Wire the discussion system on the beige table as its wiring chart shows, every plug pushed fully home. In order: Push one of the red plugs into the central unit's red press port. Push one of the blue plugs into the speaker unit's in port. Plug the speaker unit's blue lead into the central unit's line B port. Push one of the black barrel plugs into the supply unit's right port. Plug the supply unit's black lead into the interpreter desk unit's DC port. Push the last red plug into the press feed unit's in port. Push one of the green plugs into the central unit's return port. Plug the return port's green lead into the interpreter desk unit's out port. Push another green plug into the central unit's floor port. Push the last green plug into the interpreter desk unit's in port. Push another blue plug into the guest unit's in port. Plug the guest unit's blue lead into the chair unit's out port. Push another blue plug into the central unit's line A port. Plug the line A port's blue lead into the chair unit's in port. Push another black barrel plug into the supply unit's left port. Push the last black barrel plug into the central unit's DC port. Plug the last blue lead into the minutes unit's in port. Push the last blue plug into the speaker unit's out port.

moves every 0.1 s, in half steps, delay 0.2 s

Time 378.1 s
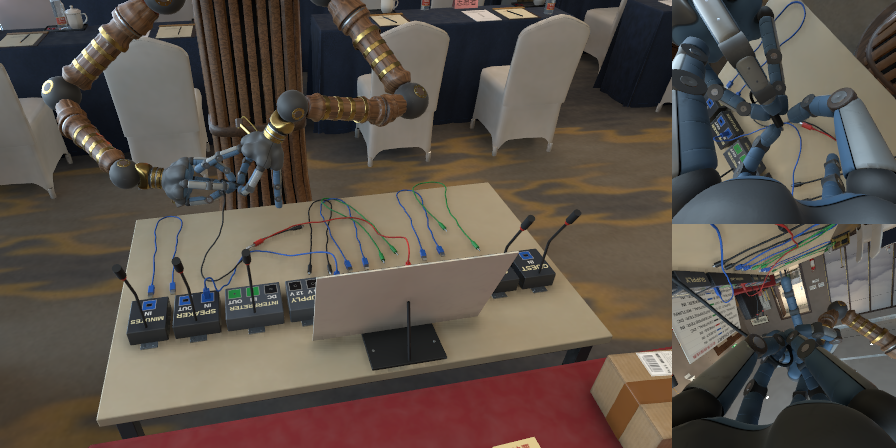C536 R425690556599515502512412545005t500497678i510502684m503521676r489503678e288652629 L432691557444582489480500598024t500522662i627500671m500479662r371500671e556654622

R501496506521514506500t500522484i457498470m497474483r532497477 L513472538i509500493m500501500e516496515
R501498506522514505500 L510474546r495500495e518496516
R500498503520516503500t500526481i453498465m497470480r536498473 L510474549i502500498r496500496e518496516
R502498504520516503500t500528479i449498461m497467477r539498469 L510474546i503500497r496500496
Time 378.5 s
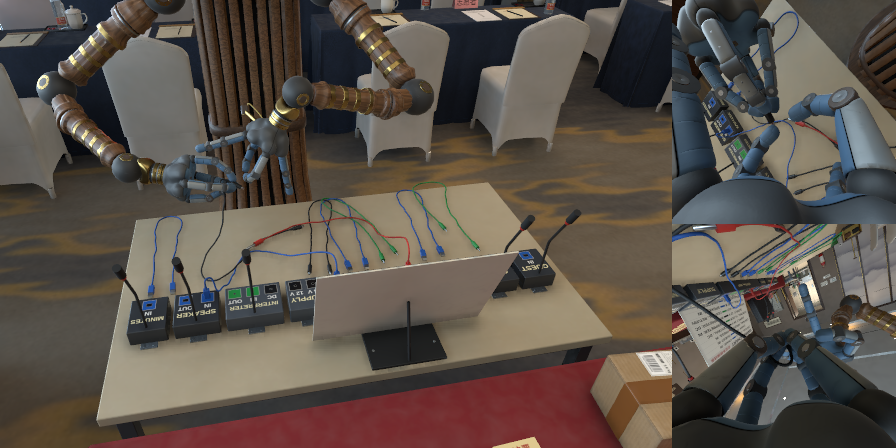C536 R425690556598519495519407532005t500496679i510502684m503521676r488502678e285649629 L435684565444582488480501598025t500522663i644500660m500477663r358500661e560652625

Rt500529478i448498459m497465476r541498467 L506484528i504500496r497500497
R500498503 Lr497500497
Rt500527480i451498462m497468478r538498470 L502500501i504500496
R502498501500502500500t500522485i459498472m497475485r531498478 Lr497500497
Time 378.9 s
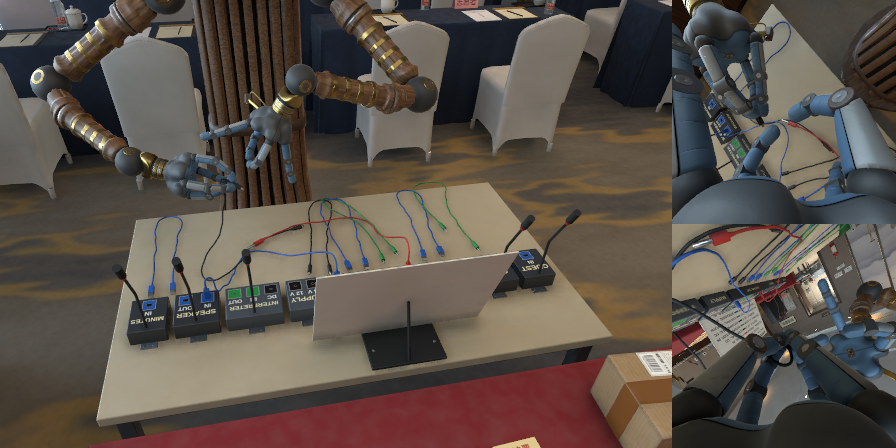C536 R425690556597521489523405519005t500496678i510502684m503521676r489502678e282645629 L437680572444582488480501598024t500522663i643500660m500478663r360500663e564652629

Rt500521486r530498479 Li503500497r494500495
Rm497476485
R503500500500500503500 L508500503r495500496
R518500484507502513500e498460435 L545506505501504493500i503500497r497500497
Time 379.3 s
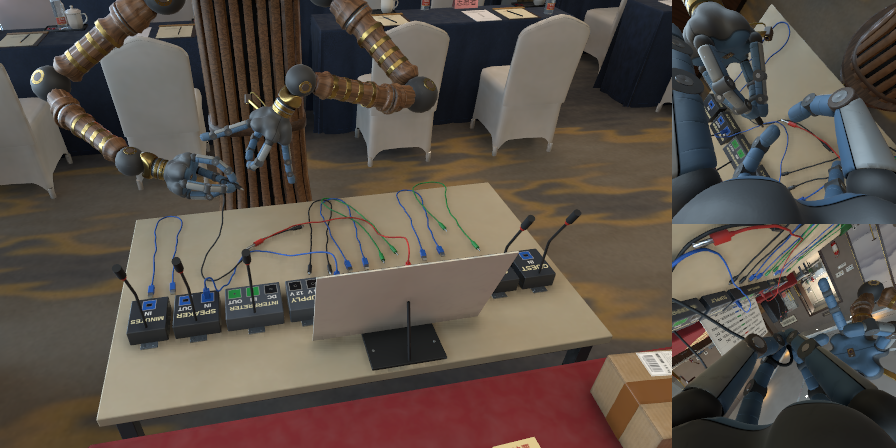C536 R425690556597521488523404519006t500496679i510502684m503521676r488502678e282645630 L437680572444582489480500598024t500522663i642500661m500478663r357500660e564652629

R536498467517504524500e502422382 L585512506498506486500
R544496461519506528500t500523484i457498470m497474484r532498477e514396356 L600514505498508483500
R544496461517508526500t500527480i451498463m497468479r538498471e528378349 L597512506499508482500i503500497
R538496464514508524500t500530477i448498458m497465475r541498467e541368354 L586510507500508484500
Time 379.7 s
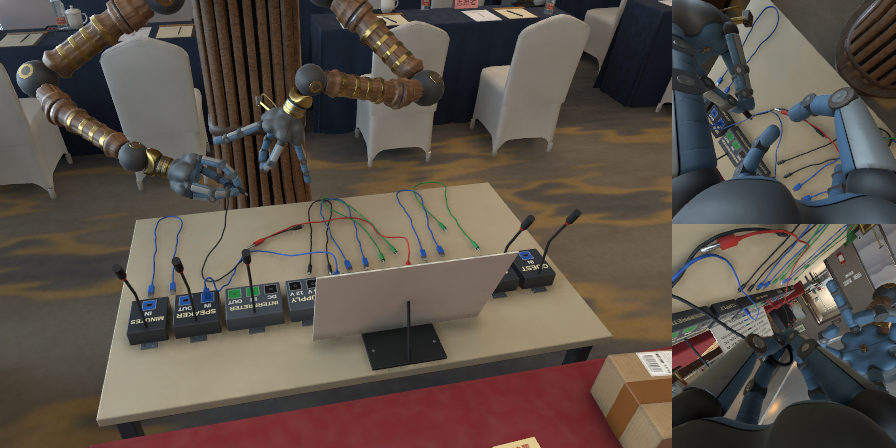C536 R431690549593536489537407508006t500496679i510502684m503521676r488502678e282630608 L452683573451586490484503599024t500522663i641500662m500478663r354500658e572646635

R532496469513508523500e559362363 L578510508501508486500i503500497
R529496472511508521500t500529478e578356373 L573510507501506486500i503500497
R529496472512508520500 L572510506500506487500i506500494
R531496471512508520500 L572510506500506487500
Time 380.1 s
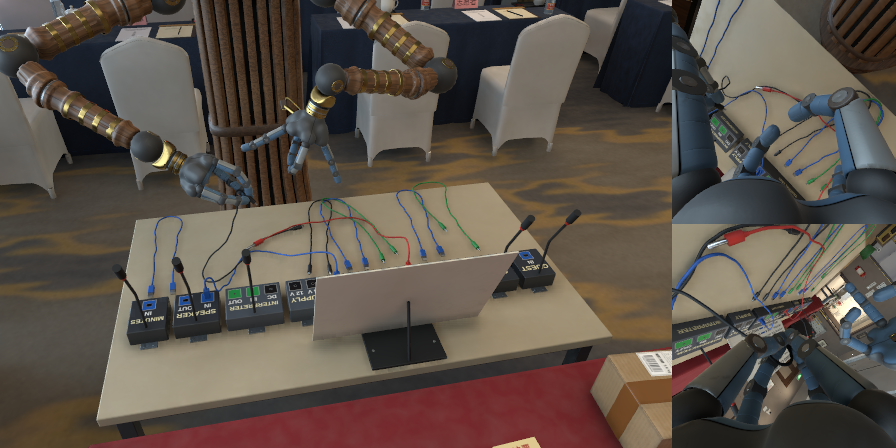C536 R439691542584552489552415496005t500496678i510502684m503521676r489502678e294600579 L470686574460591492490504599024t500522663i639500664m500478663r354500657e580639641

R532498469511508521500 L573510504501506486500
R536498467511510524500 L577512505500508484500e526460518
R538496464513512526500 L585512506501508483500
R540496463512514527500 L592512506501508483500
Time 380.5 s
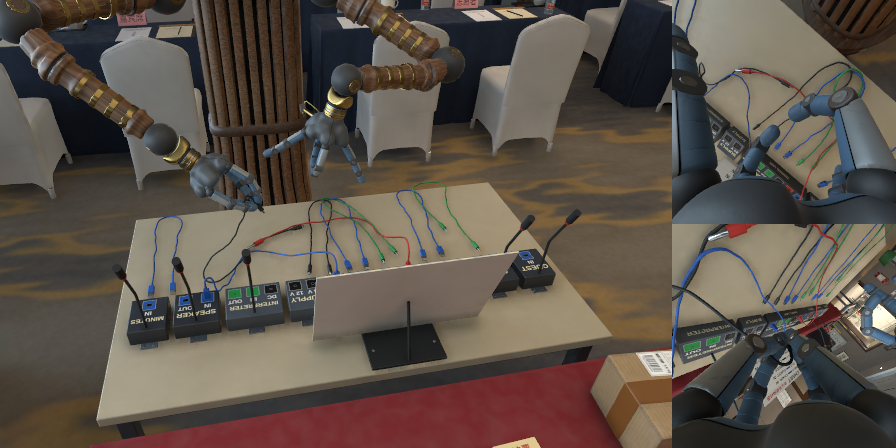C536 R446691534574566490564425484005t500496678i510502684m503521676r489502678e320572559 L487689574469595494496506600024t500522663i640500663m500478663r354500657e587632648

R540498463510514529500 L595512506501508483500
R542498457512514530500 L599514507502508481500
R543502455512516530500 L599514507502510481500e523458523
R543510455512516530500e636472498 L597514506502510481500e521456522
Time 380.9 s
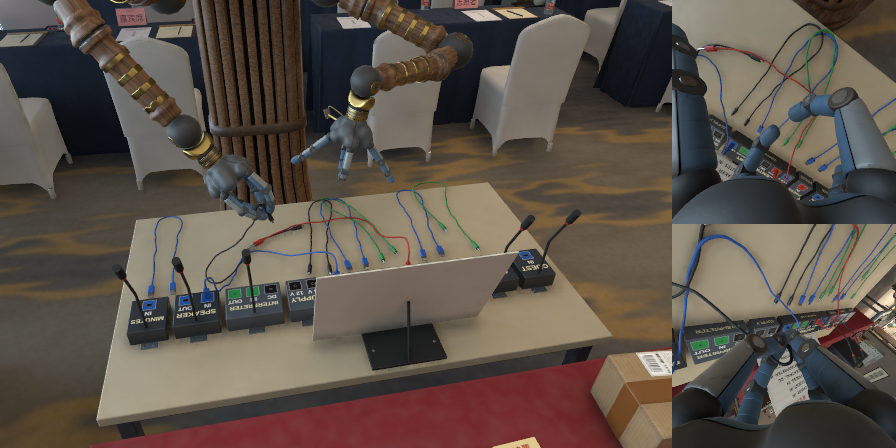C536 R453692526561579490574439472005t500496678i510502684m503521676r489502678e346555553 L506692575479598496503505600024t500522663i640500663m500478663r354500657e591626654

R541518451510516529500e609506494 L595514506504508482500e516462518
R538530446509518530500t500527480i452498463m497469479r537498471e590536489 L595512506504508482500e514466518
R539540441508518532500t500528479i450498461m497467477r539498469e581564485 L596512504502510481500e512468517
R537546440505518529500t500529478i448498459m497465476r541498467e569584483 L570510505501508486500e508476509
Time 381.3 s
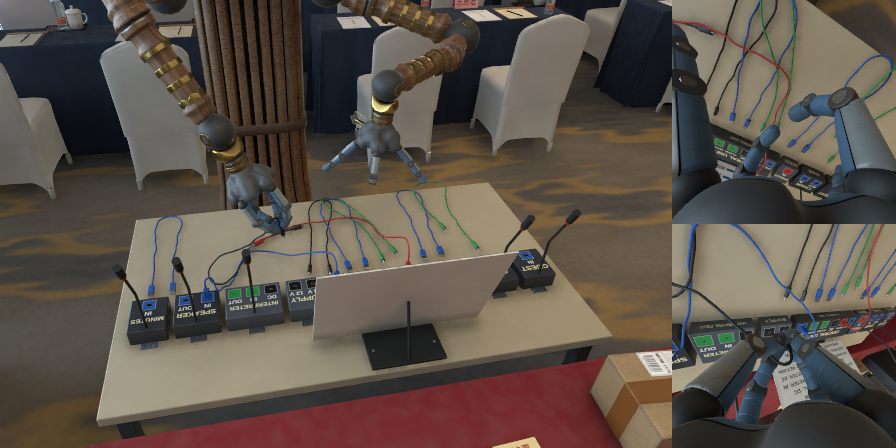C536 R464696514539592492581462456005t500496678i510502684m503521676r489502678e377551551 L532696576493600499511502599024t500522663i640500663m500478663r354500657e597615662

R531548445505516527500e560596486 L528504504
R520546455504512518500e544594489 L503498502
R510544465501506508500m496466476r539498468e517588491
R502532478e505564494
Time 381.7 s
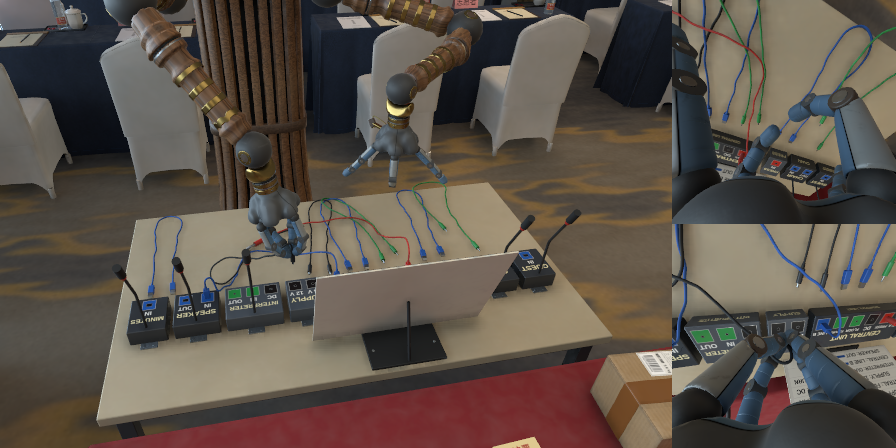C536 R471705502521597493581479446004t500497678i510503684m504521676r490502678e387564549 L542697577499600500515500599024t500522663i640500663m500478663r354500657e598612664

R496514492e504530498
R496502502t500526481i452497463m495470479r537497471e503512500
Rt500520486i460497473m495477486r530497479e498512499
hold
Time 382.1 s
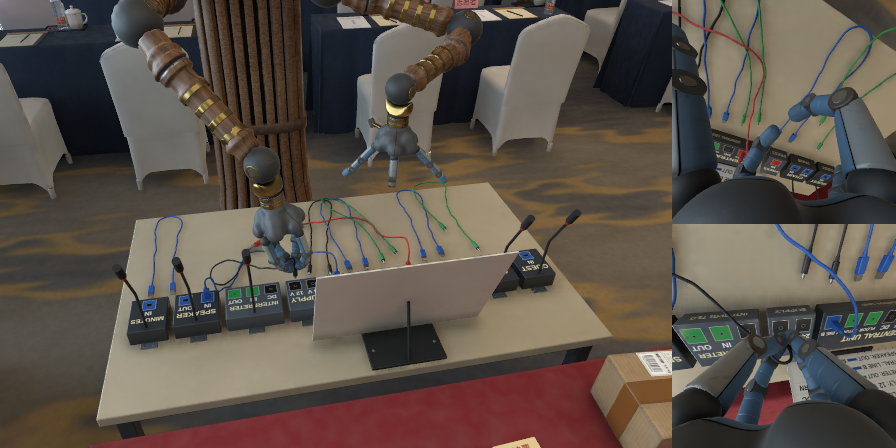C536 R472711498519598493581481445003t500497678i510503684m505520676r489503678e389576547 L542697577500600500515500599024t500522663i640500663m500478663r354500657e598612664

hold
hold
hold
hold
R494496501 L494498501
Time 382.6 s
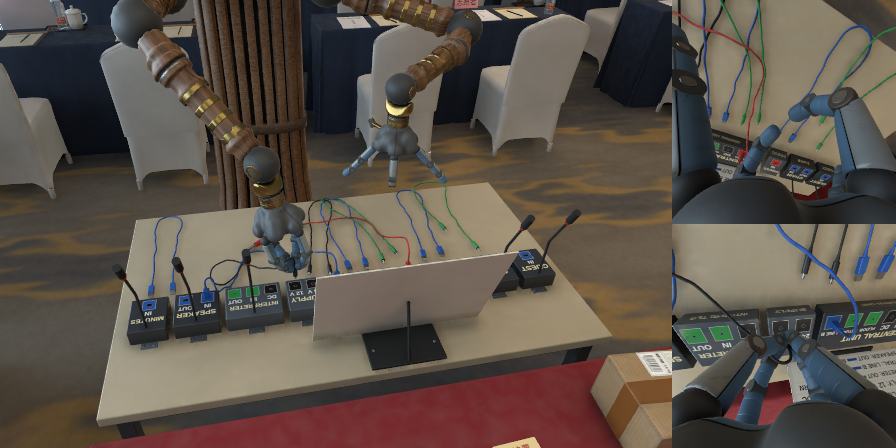C536 R472711498519598493581480445004t500497678i510503684m505520676r488502679e389576547 L542697577499600500515500599024t500522663i640500663m500478663r354500657e598612664

hold
R496498502 L496498502
hold
hold
L498498503501514498500
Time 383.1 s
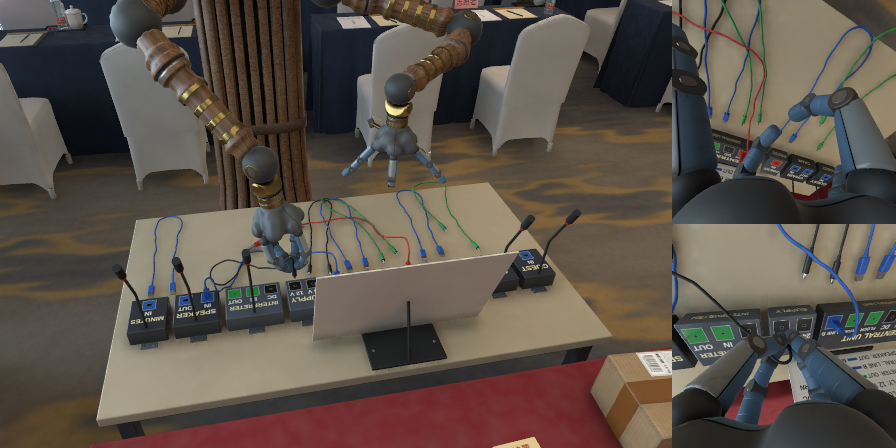C536 R471711498519598493581480445004t500497678i510503684m505520676r488502679e388576547 L541697577500600500515500599024t500522663i640500663m500478663r354500657e598612664

L497498500501528498500
L497498500500532500500
L497498500500532500500
L499498502500532500500
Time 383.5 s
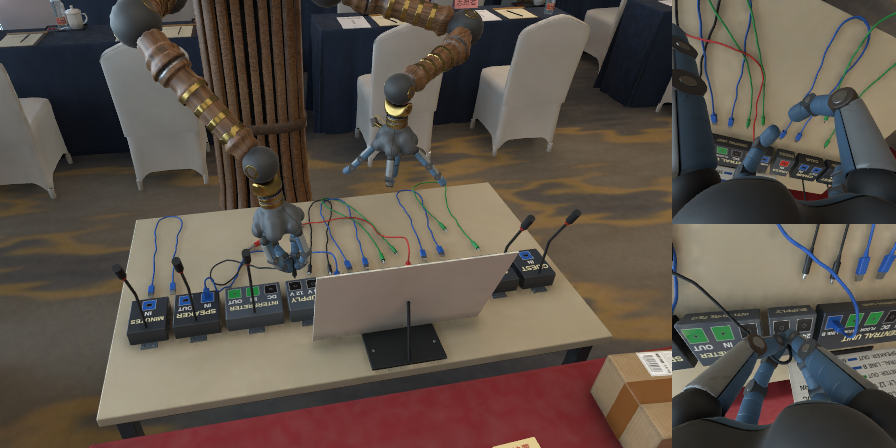C536 R471711498519598493581480445004t500497678i510503684m505520676r488502679e388576547 L541697577500600500531500595024t500522663i640500663m500478663r354500657e598610662

R497494508 L499498502500532500500
R490472538e478482498 L499498502500532500500
R484448569e448464498 L496498502500530500500e503482490
R481438582t500522484i457497470m495475484r533498476e437464499 L496496502498530499500
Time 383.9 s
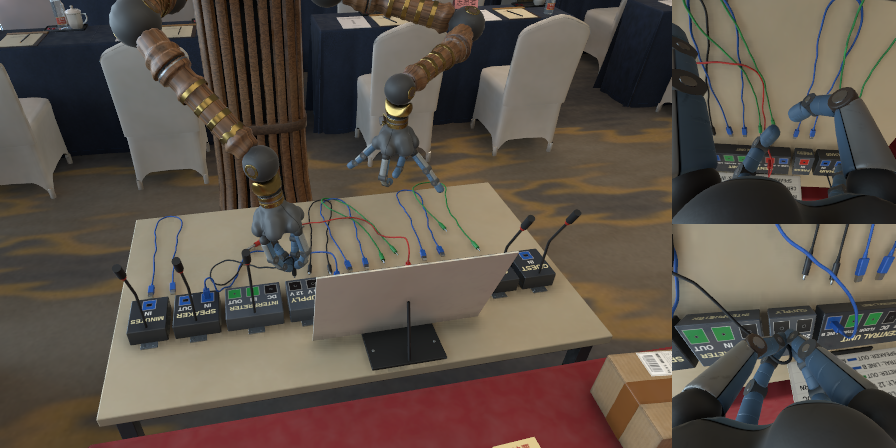C536 R471708501519598493581480445004t500497678i510503684m505520676r488502679e386573547 L541698576500600501554500584024t500522663i640500663m500478663r354500657e599608661

R480438584t500525482i453497465m495471481r536498472e432478500 L498496503498532499500
R477448581t500527480i450497461m495468478r539498469e430498498 L498498503500532500500
R471460579500498500500t500528478i448497458m495466476r541497466 L497498500500532500500
R459482575497488500500i448497459r541497467e449492503 L498498499500532500500
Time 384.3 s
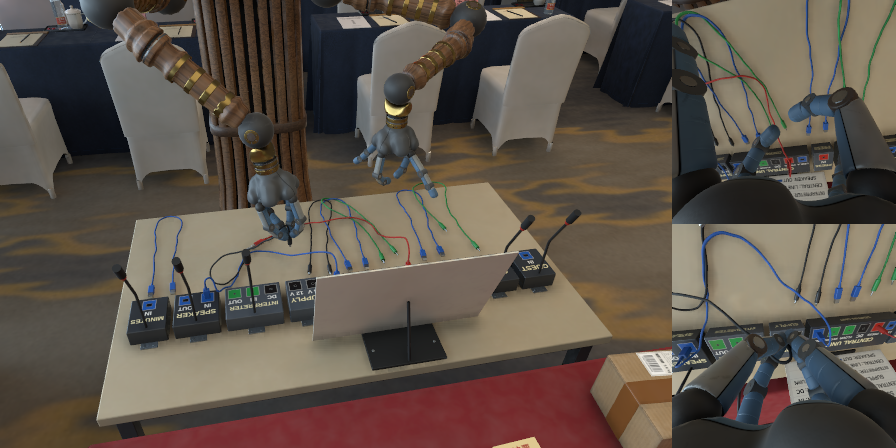C536 R466696519519598492581480445003t500497678i510503683m505520676r488503679e371565547 L541697577500600500573500568024t500522663i640500663m500478663r354500657e599604660

R447502573495476503500e442508503 L500500500500528500500
R437522570493470502500e449510503 L499498502500516500500
R431532568490468503500e456510504
R428536568490468503500e436536503
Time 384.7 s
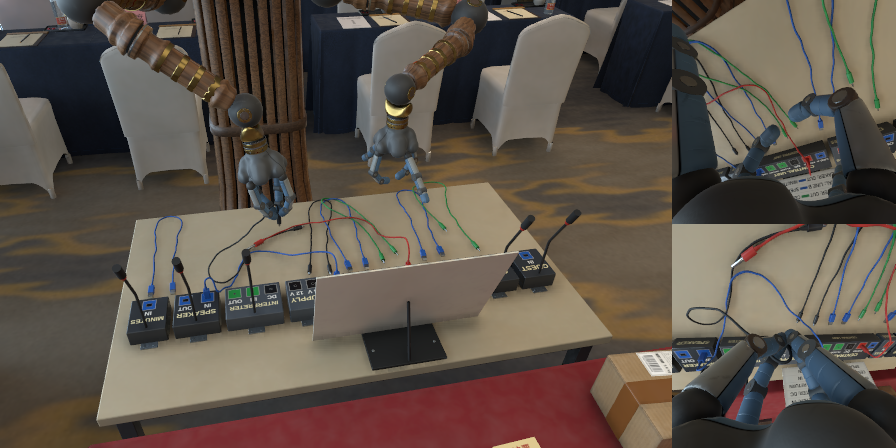C536 R456695535519598490589478459003t500497678i510503683m505520675r489503679e359563549 L541697576500600500585500552024t500522663i640500663m500478663r354500657e599602659

R428538568492470504500e433542504
R428536565492470504500e454528507
R430536567489470504500e464518507
R428538568489470504500
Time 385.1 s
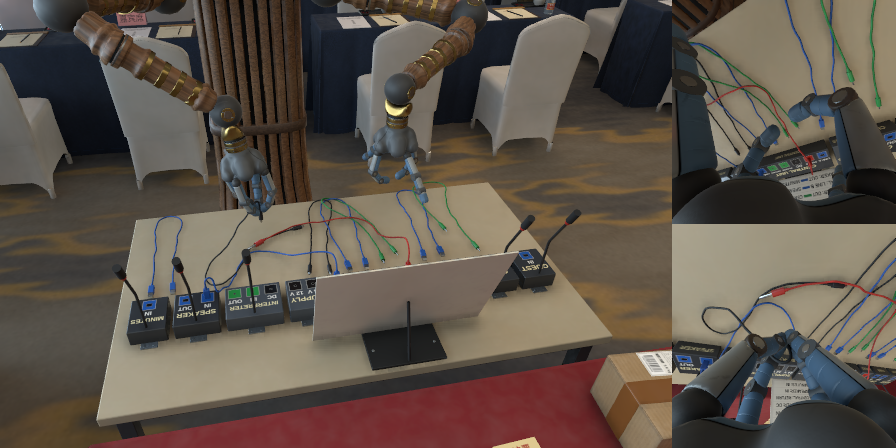C536 R442703547520597488595478480003t500497678i510503683m505520675r489503679e348568550 L541697576500600500585500552024t500522663i640500663m500478663r354500657e599601660

R431536565491470505500
R441538555492472504500e460540509
R454538542493478502500e454556512
R469540529496488502500e467558510
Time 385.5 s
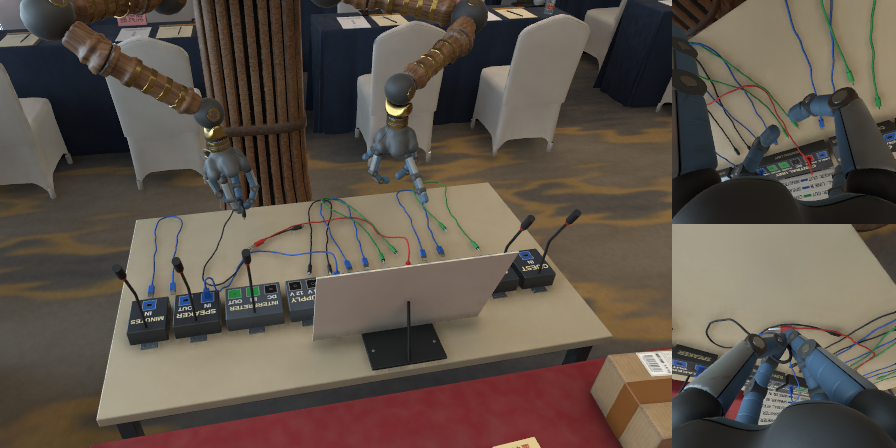C536 R427711561520597484598480505003t500497678i510503683m505520675r489503679e338574552 L541697577500600500585500553024t500522663i640500663m500478663r354500657e599602660

R482542516499496502500e486550504 Le498502493
R491540508t500526481i451497463m495470479r538497470e498546503
R493538505t500521486i459497472m495477486r531497478e485554509 L499500502
R489532507t500520486e472556516
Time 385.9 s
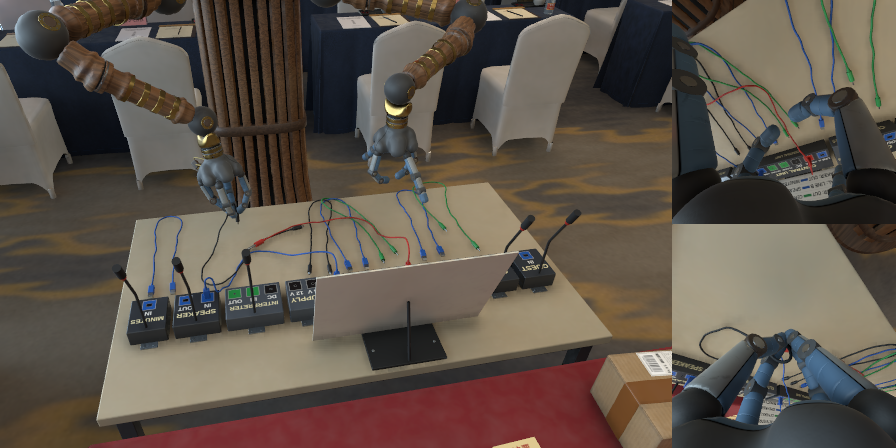C536 R422720567520596484597482513003t500497678i510503683m505520675r489503679e330585554 L541697576500600500585500553024t500522663i640500663m500478663r354500657e599602660

R484526510e475544516
R477520513i459497472e480524512
R475516516e480518512
R475512519
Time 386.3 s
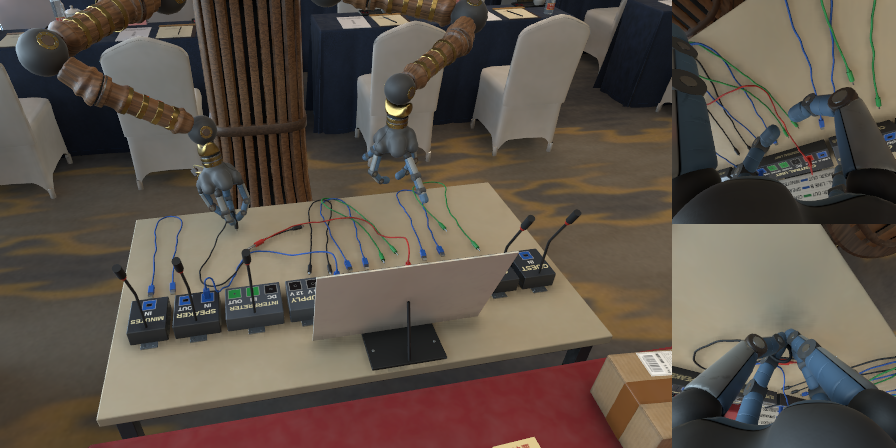C536 R419727568520597484597482513003t500497678i510503684m505520675r488502679e325596557 L541697576500600500585500553024t500522663i640500663m500478663r354500657e599601660

R476512517t500521485i458496471m496477486r532497477
R484506510t500508492i472496481m496487492r519499485
Rt500487500i499496493m496503500r497498496
Rt500475502i520496496m496515504r481498500
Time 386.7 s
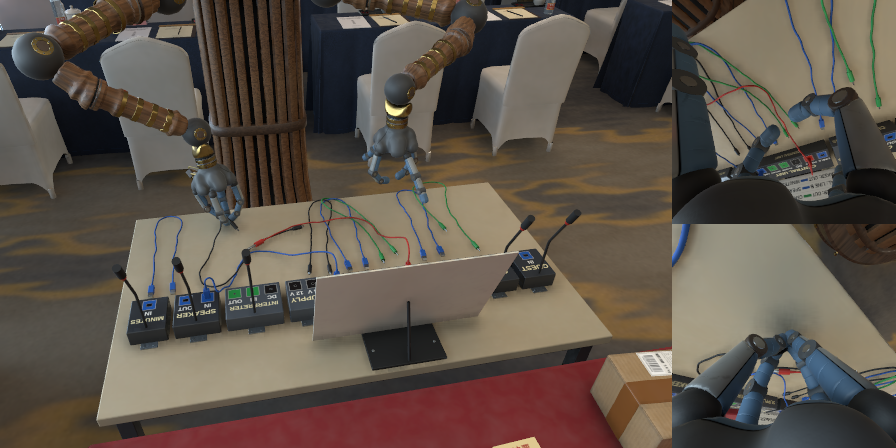C536 R414730571520596483597482513000t500498677i509504683m505516674r489502678e320600560 L541697576500600500585500553024t500522663i640500663m500478663r354500657e599602659

Rt500476503i524497499m497517505r479500501
Rt500480503i519499500m499513505
R499500502r493500502
hold
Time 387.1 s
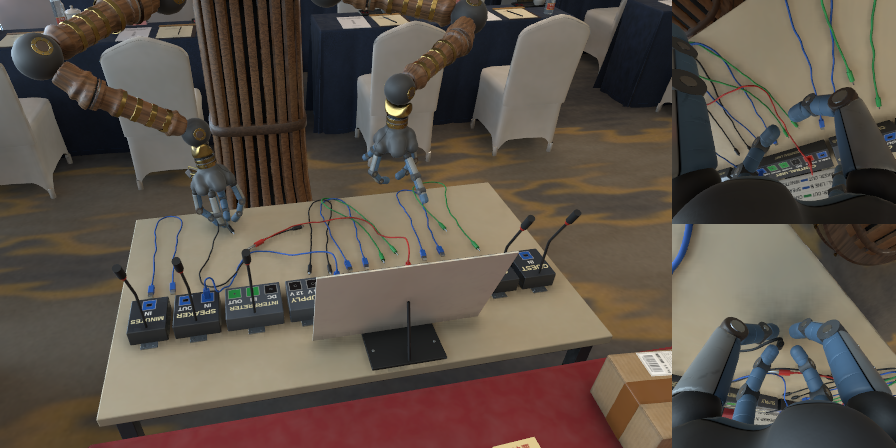C536 R414730572520597484597482513039t500472679i530501680m500531678r469500678e320600560 L541697576500600500585500553024t500522663i640500663m500478663r354500657e599602659

R499494502
R499472502
R499446502
R499436502
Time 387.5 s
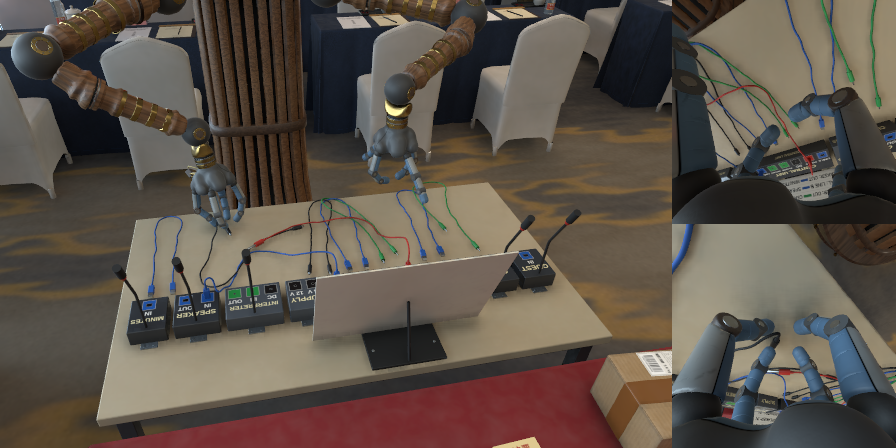C536 R414729572520597484597482513045t500468679i532501679m500533679r468500679e320600560 L541697576500600500585500553024t500522663i640500663m500478663r354500657e599602659

R496436502e504436495
R486438499
R471440495
R451444492
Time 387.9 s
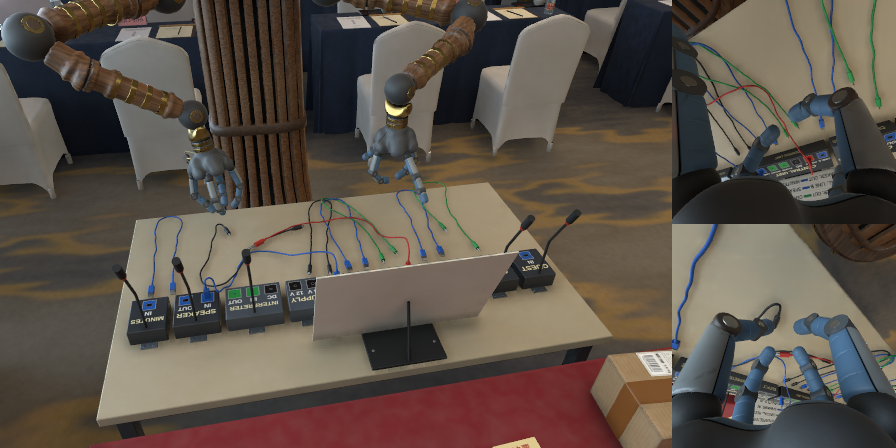C536 R414715571520597483597482513045t500468679i532501679m500533679r468500679e319588560 L541697576500600500585500553024t500522663i640500663m500478663r354500657e599601659

R433444488
R422448486e430424559
R416448484e414444580
R414448483e406458594
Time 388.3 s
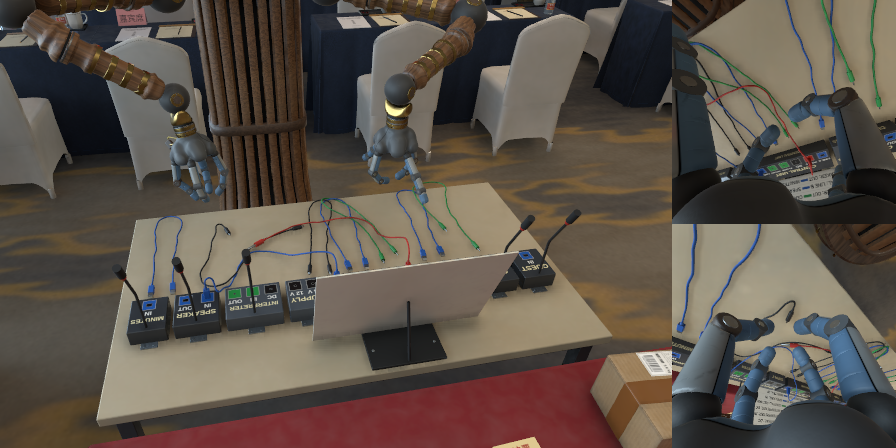C536 R400701569520597483597482513045t500468679i532501679m500533679r468500679e305567569 L541697576500600500585500553024t500522663i640500663m500478663r354500657e599601659

R414448483e407466602
R414450483e414476608
R416450484e421482613
R416448484e428488617
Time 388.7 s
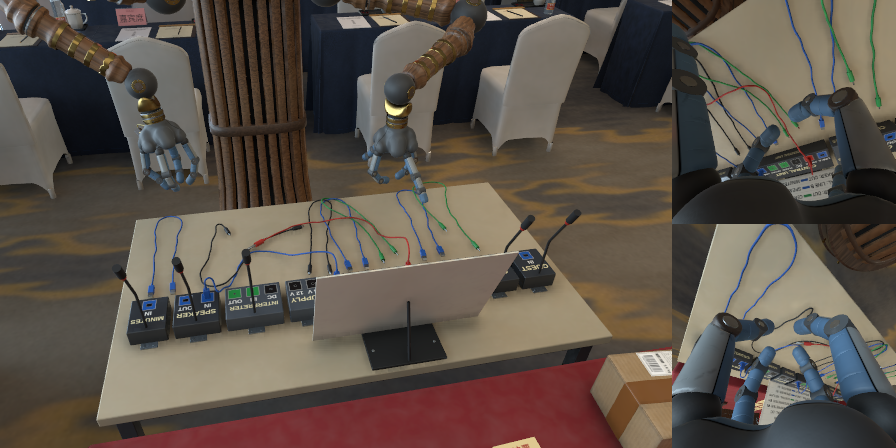C536 R381689565520597484597482513045t500468679i532501679m500533679r468500679e285559593 L541697576500600500585500553024t500522663i640500663m500478663r354500657e599602660

R421452484e449484600
R452472490e478486554
R485492496e496496512
Re501502496
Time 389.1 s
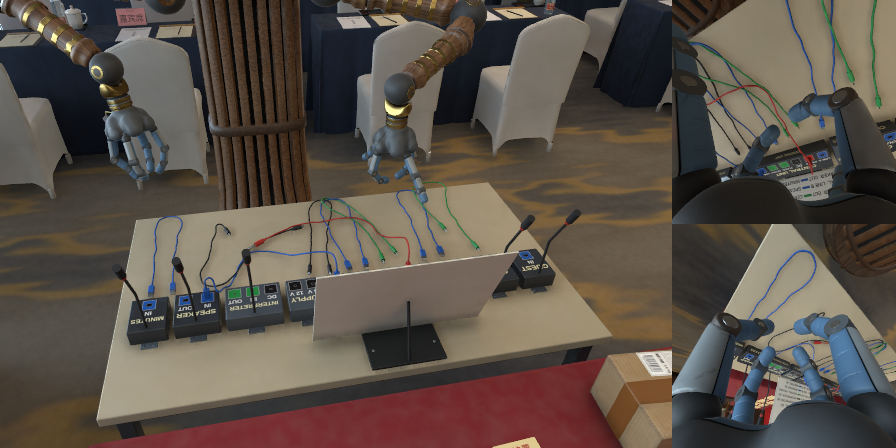C536 R365680562521597484597481513045t500468679i532500679m500533679r468500679e274554614 L541697577500600500585500553024t500522663i640500663m500478663r354500657e599602659

hold
hold
R499498504
R499498504
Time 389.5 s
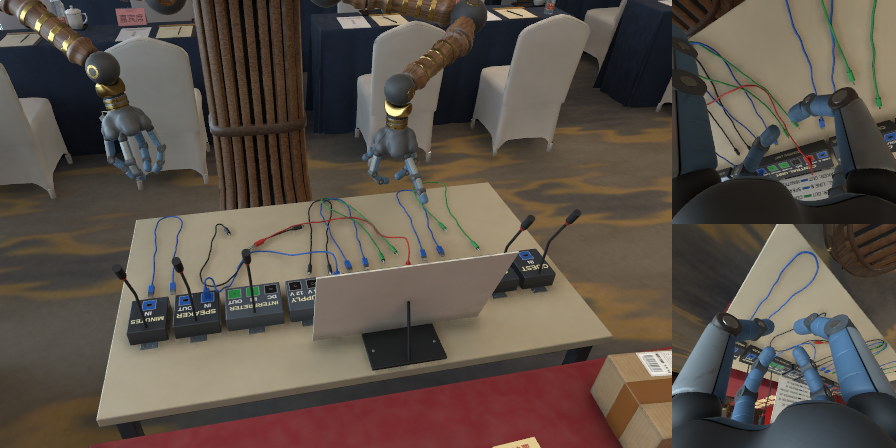C536 R365680561520597484597482513045t500468679i532501679m500533679r468500679e274554614 L541697576500600500585500553024t500522663i640500663m500478663r354500657e599602659

L502498504
R500500503
hold
hold
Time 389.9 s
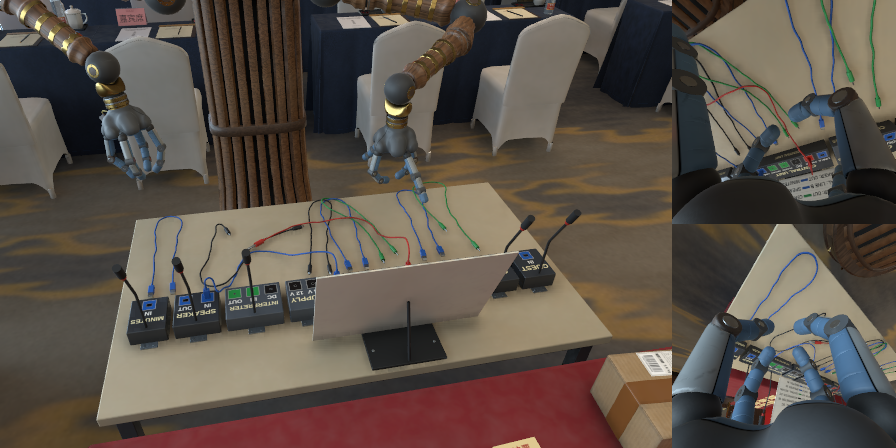C536 R365680562520597484597482513045t500468679i532501679m500533679r468500679e274555614 L541697577500600500585500553024t500522663i640500663m500478663r354500657e599602660

hold
R498500493502488491500t500502499i497499499m500497499r503500499e489518514 L457502497
R497500485504478482500t500507497i489499495m500489495r511500495e475536531 L415504491
R493502479502474478500t500502500i497500499m500497499r503500499e479536529 L397504488
R493504477500474477500t500506498i491500496m500491496r509500496 L400502488
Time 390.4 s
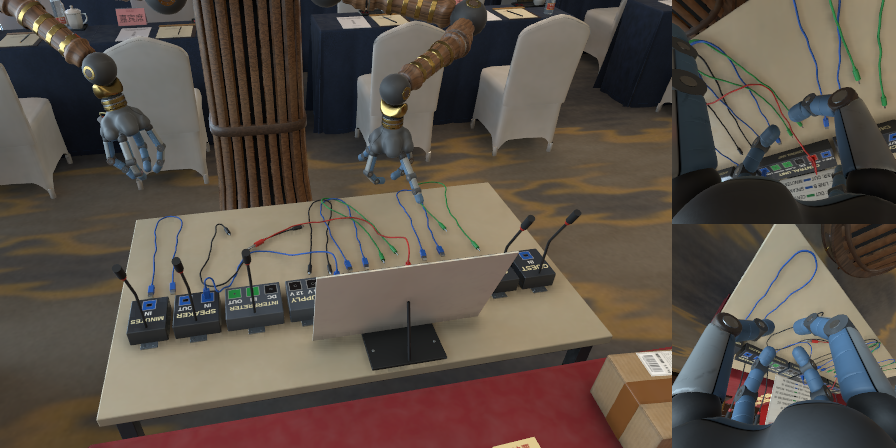C536 R365680561525596486596478519042t500469678i530500679m500531679r469500679e272556615 L535698576499600500585501553024t500522663i640500663m500478663r354500657e599603657

R495502478500474477500t500510495i485500493m500485493r515500493 L402504489500498500500
R496500479499474476500t500499500i502500501m500502501r498500501 L403504490
R496502482496476476500t500501500i500500501m500500501r500500501 L403506490e458526421
R496502482496476476500t500493504i512500506m500511506r489500506 L403506490e455526424
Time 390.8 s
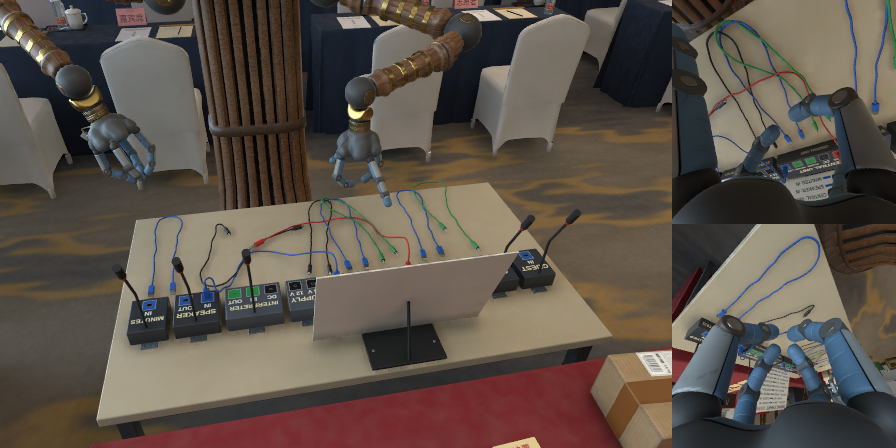C536 R365681555546589495583460539020t500478675i517500673m500518673r483500673e267569623 L510699573500600500584500554024t500522663i640500663m500478663r354500657e590610637

R496502479496476476500 L403504490499500502500e448526423
R496504479496476476500 L403504490499498502500e444526425
R498504480494476475500 L405504488e439526426
R499502482494478475500 L405506488e433528430
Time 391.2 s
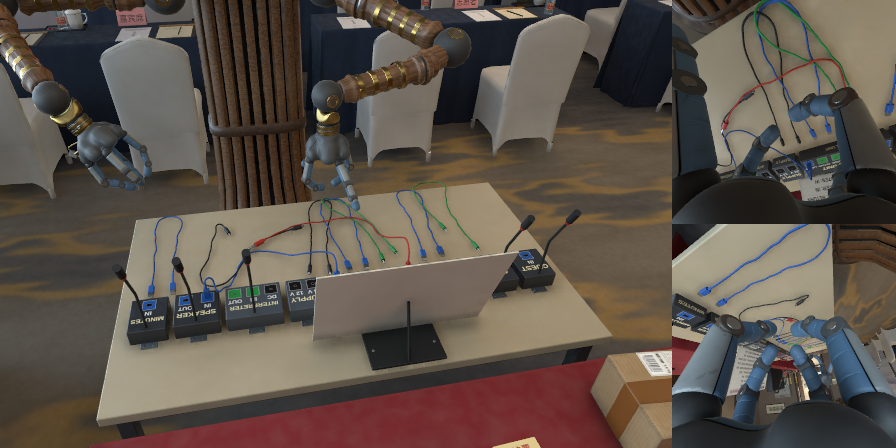C536 R364681550561579502566447554037t500472678i528500679m500528679r472500679e264589629 L488700570500600500584500554024t500522663i640500663m500478663r354500657e579616619

R499502482493480474500 L406506490e431524433
R499502482493480474500 L406504490499498502500e427520435
R499504482491480475500 L405504488
R500502480490482474500 L403504490
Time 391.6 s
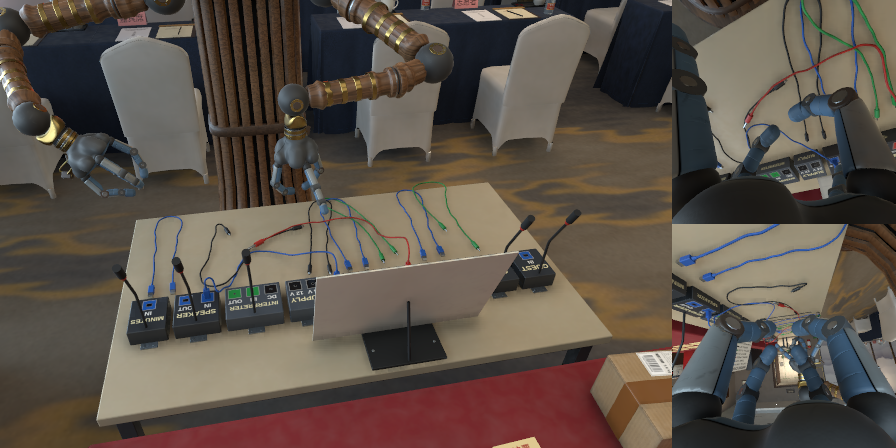C536 R364681546575565510544439566038t500471679i529500679m500528679r472500679e266607629 L467702567500600500583500555024t500522663i640500663m500478663r354500657e564621604

R500502480491482473500e526564477 L405504491
R499502482491484475500 L406504490
R500502490494490485500 L406506490499498502500e413510452
L406506490e412508456
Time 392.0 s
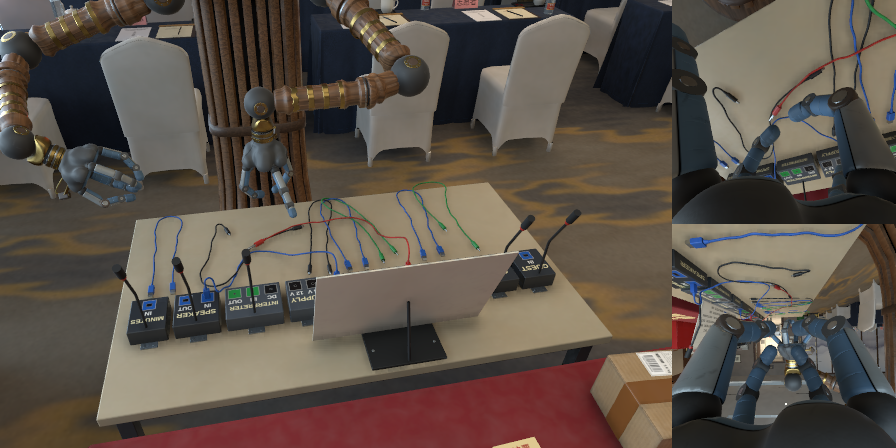C536 R364682542584552516524438575038t500471679i529500679m500528679r472500679e270618627 L448703565500600500583500555024t500522663i640500663m500478663r354500657e550624595

L411508491e414508463
L418516494499500502500
L435532495
L455550495
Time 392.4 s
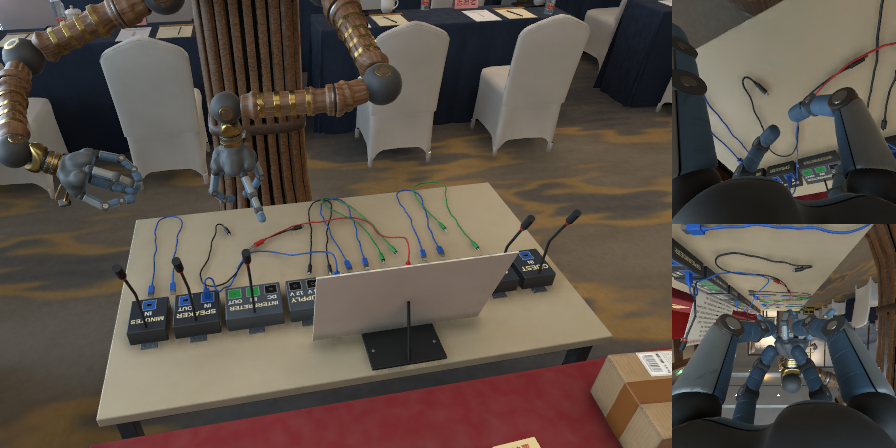C536 R364682541586548518519438576038t500471679i529500679m500528679r472500679e272622625 L425705562501600501583499556024t500522663i640500663m500478663r354500657e526627583

L477572497
L494580501e483536512
L500552503e492518507
L504516501e499508504
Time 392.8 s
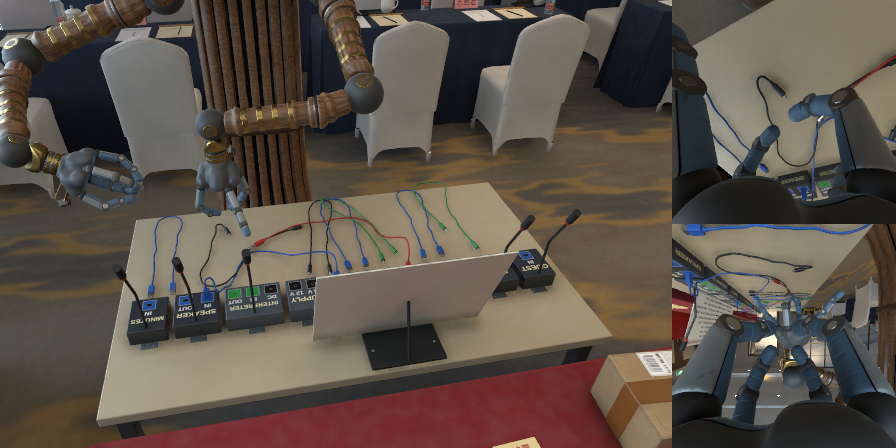C536 R364682541586549518519438576038t500471679i529500679m500528679r472500679e272622625 L418720561501600501583499556024t500522663i640500663m500478663r354500657e518634584

Le500504503
hold
hold
hold
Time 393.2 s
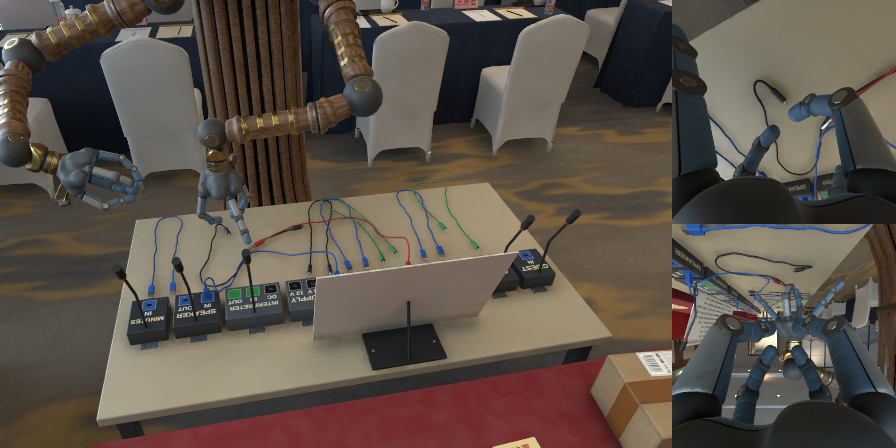C536 R364682541586549518519438576038t500471679i529500679m500528679r472500679e272622625 L418722561500600500583500556024t500522663i640500663m500478663r354500657e518635585

R504498501 L502500501
R506498499 L504500501
hold
L502498501
hold
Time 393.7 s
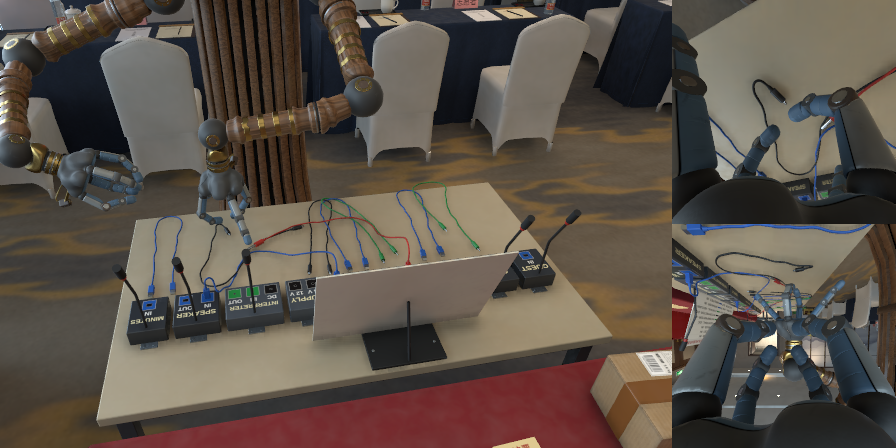C536 R364682541586549518519438576038t500471679i529500679m500528679r472500679e272622625 L418723560500600500583500556024t500522663i640500663m500478663r354500657e519635585

hold
L499524504
L498550509
R502498501 L497554510500502500500e484522508
L499544507e486514504
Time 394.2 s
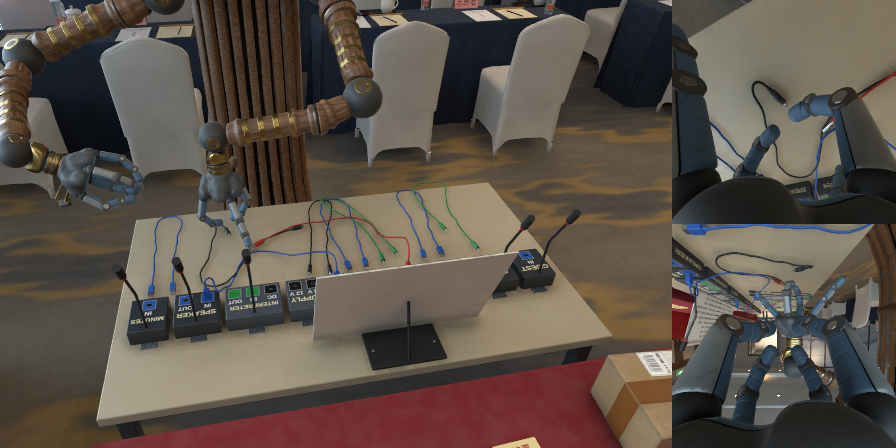C536 R364682541586549518519438576038t500471679i529500679m500528679r472500679e272622625 L418728561500600500583500556024t500522663i640500663m500478663r354500657e517638586

L499534504
L501528506
L502516504
hold
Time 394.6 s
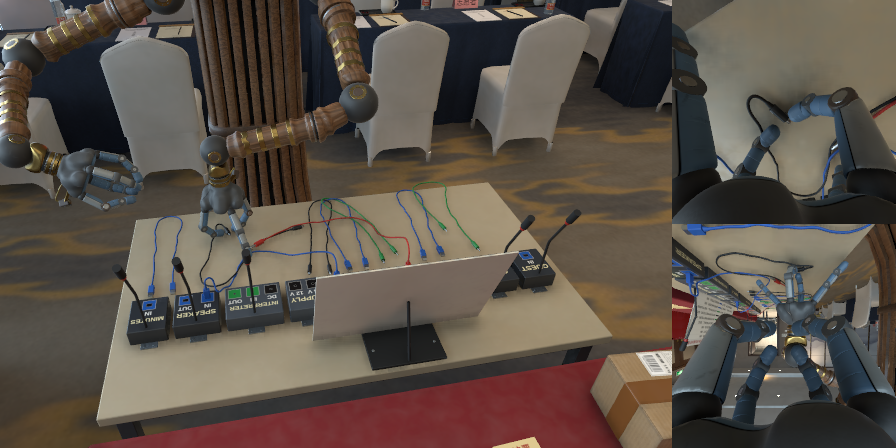C536 R364682540586549518519438576038t500471679i529500679m500528679r472500679e272622625 L417737562500600500583500555024t500522663i640500663m500478663r354500657e515641588

hold
Lt500498500m500502500
Lt500495500m500505500
hold
Lt500495500m500505500
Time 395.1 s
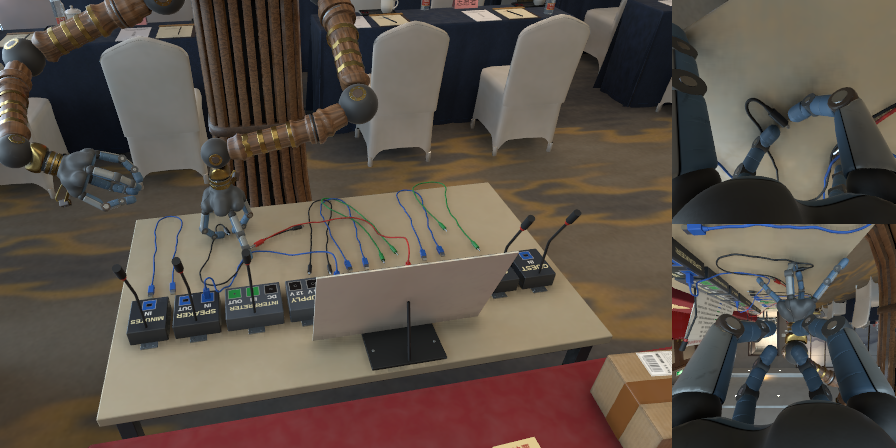C536 R364682540586549518519438576038t500471679i529500679m500528679r472500679e272622625 L417738562500600500583500555022t500520663i640500663m500479663r354500657e516642588

Lt500495500m500505500
Lt500495500m500505500
Lt500495500m500505500
Lt500494495i504500496m500510493r503500503
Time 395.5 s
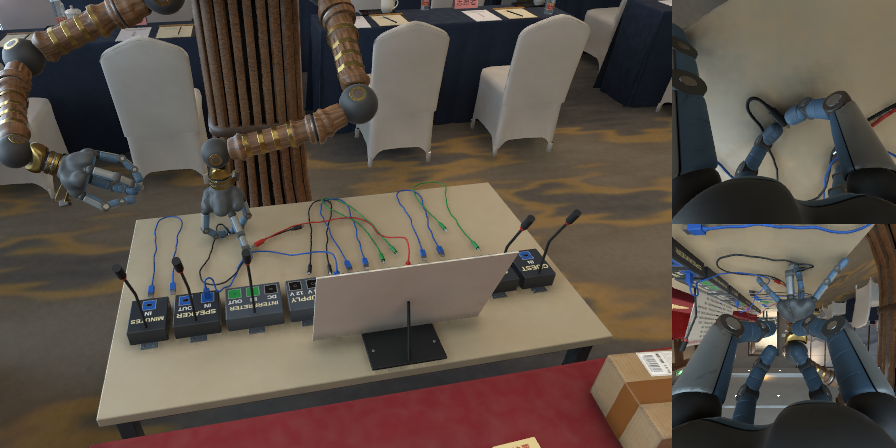C536 R364682540586549518519438576038t500471679i529500679m500528679r472500679e272622625 L417738562500600500583500555009t500514663i640500663m500485663r354500657e516641588

Lt500487489i501500499m500520484r507500506
Lt500482484i497500502m500527475r507500506
L500496503t500483486i495500504m500526477r508500506
L502482501i494500505r508500506
